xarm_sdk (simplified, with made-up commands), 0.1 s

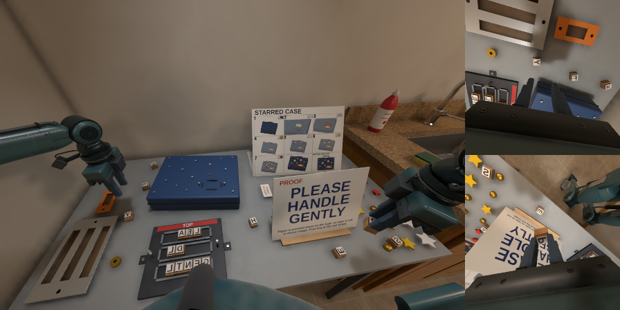R 255 -365 209, 13 15 -98, -77 64 -1, 20. L 509 286 145, 0 -1 -100, 100 -1 0, 35. Base. Camera 114 -14 550, 77 -12 -62, -16 -99 0
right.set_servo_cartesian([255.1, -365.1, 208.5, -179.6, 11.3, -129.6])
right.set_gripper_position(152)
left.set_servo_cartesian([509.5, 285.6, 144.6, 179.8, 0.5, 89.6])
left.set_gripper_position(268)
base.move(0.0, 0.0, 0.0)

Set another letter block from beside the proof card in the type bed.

right.set_servo_cartesian([276.5, -323.8, 215.4, -179.8, 11.2, -105.7])
right.set_gripper_position(0)
left.set_servo_cartesian([509.6, 285.5, 144.1, 179.9, 0.5, 89.6])
base.move(-0.1, 0.0, 0.0)
